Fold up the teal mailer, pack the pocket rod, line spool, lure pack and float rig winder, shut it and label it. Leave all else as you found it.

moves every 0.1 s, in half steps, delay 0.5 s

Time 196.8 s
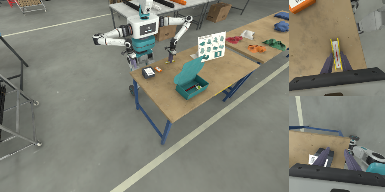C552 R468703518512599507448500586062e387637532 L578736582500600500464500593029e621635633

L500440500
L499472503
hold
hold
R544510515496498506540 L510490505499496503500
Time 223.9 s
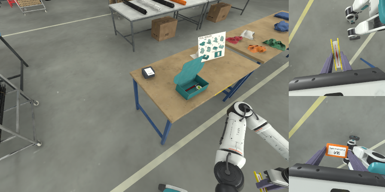C552 R624703120503599513402500521089e560638069 L655703261497599487402500521029e615633333

B558504575
B559504577
R501500502 B561505578
B562505580
B563505581
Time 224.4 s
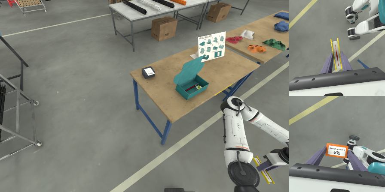C552 R675703138499599514400500494089e626638072 L667703283501599486400500494029e610633342

B564505583
B565505584
B565505584
B565505585
B566505585
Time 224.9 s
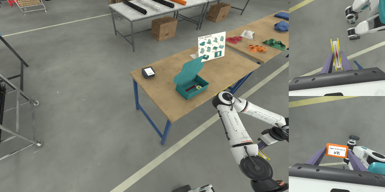C552 R724703176495599513407500464089e698638098 L673703311505599487407500464029e601633350

B567505586
B567505586
B566505586
B565505585
B565505584
